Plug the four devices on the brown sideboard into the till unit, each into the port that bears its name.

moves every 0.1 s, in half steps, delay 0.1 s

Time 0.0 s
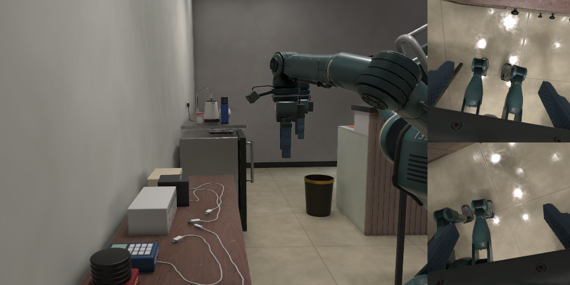C509 R574546574499600500514500599110e645498599 L544545478500600500514500599110e575501411

hold
B501499500
B503496501
B505492502
B508488502
B510485503
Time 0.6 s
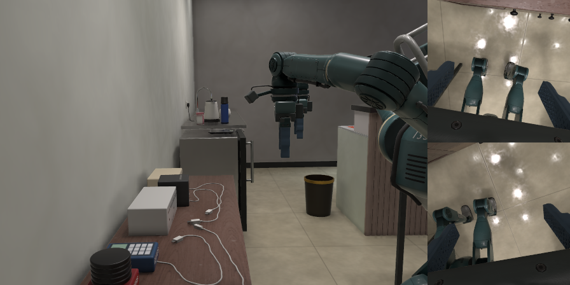C509 R573546576499600500514500599110e643498602 L543545480500600500514500599110e574501414

B513481504
B515478504
B517475505
B519472506
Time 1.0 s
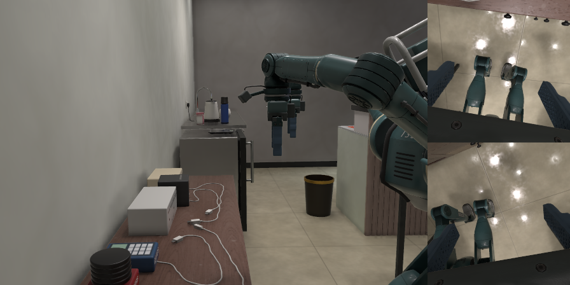C509 R567546584499600500513500599110e637498612 L538545488500600500513500599110e570501423

B521469506
B523467506
B524465507
B526463508
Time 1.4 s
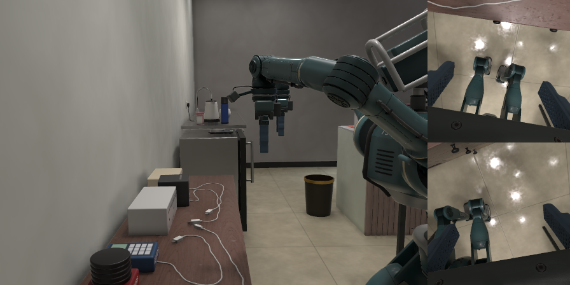C509 R558546597499600500511500599110e626498627 L531545500500600500511500599110e563501436

B526462508
B526462508
B526462508
B527461508
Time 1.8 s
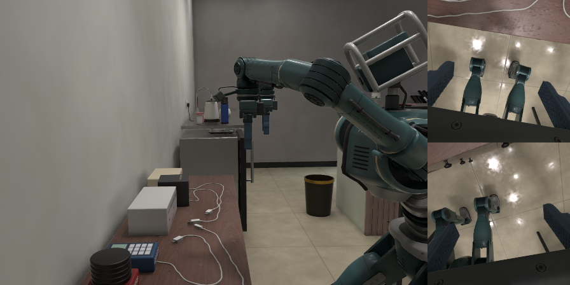C509 R546546612499600500509500600110e614498644 L521545515500600500508500600110e555501452

B527461507
B526463507
B525464507
B524465507
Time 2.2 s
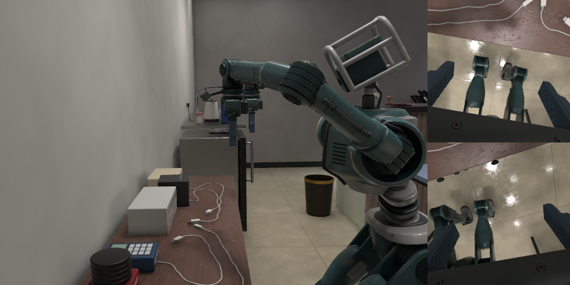C509 R534547628499600500507500600110e601498660 L511545530500600500506500600110e547501467

B523467507
B521469507
B520471506
B518474505
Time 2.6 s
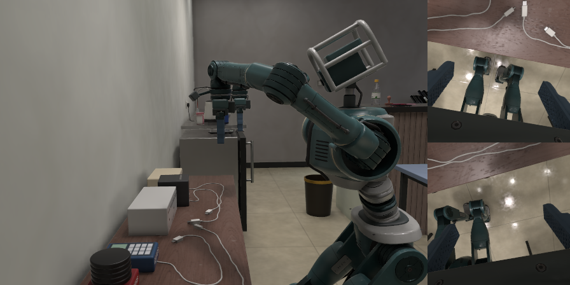C509 R524547640499600500504500600110e590498674 L503545542500600500504500600110e540501480

B516477504
B513481504
B510484503
B508488503
